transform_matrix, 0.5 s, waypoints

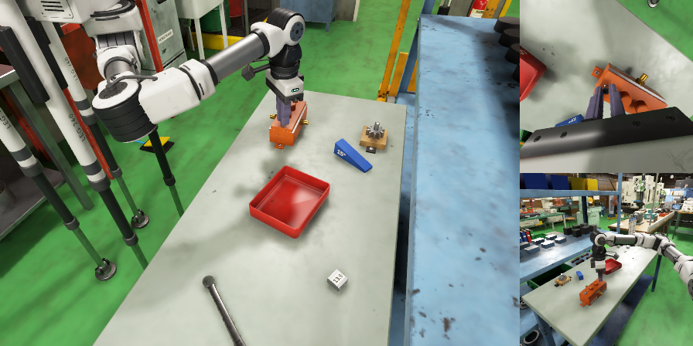R 681 -28 75, 0 -1 -100, -62 78 0, 12. Base. Camera 820 -701 536, -21 69 -69, 96 26 -4
matrix: -0.784 -0.621 -0.005 0.681 -0.621 0.784 -0.010 -0.028 0.010 -0.004 -1.000 0.075; gripper: 0.012
base: 0.000 0.000 0.000

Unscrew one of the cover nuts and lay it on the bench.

matrix: -0.950 -0.312 -0.009 0.686 -0.312 0.950 -0.007 -0.036 0.010 -0.004 -1.000 0.093; gripper: 0.008
